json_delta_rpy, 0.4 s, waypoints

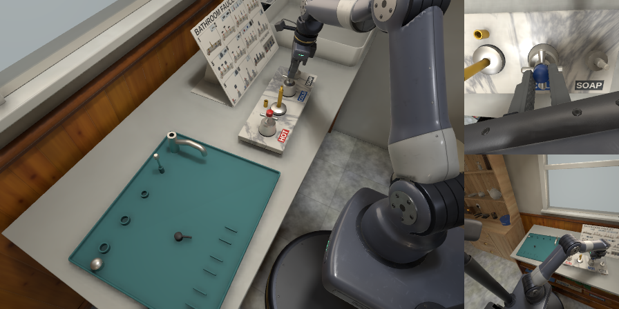R 492 -385 129, 13 5 -99, 35 -94 0, 20. Base. Camera 250 404 749, 31 -50 -81, -86 -51 -2

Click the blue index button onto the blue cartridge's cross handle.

{"arm": {"position": {"x": -0.3, "y": 0.5, "z": 0.3}, "grip": 0.32}, "base": {"forward": 0.0, "left": 0.1, "turn_left": 0.0}}
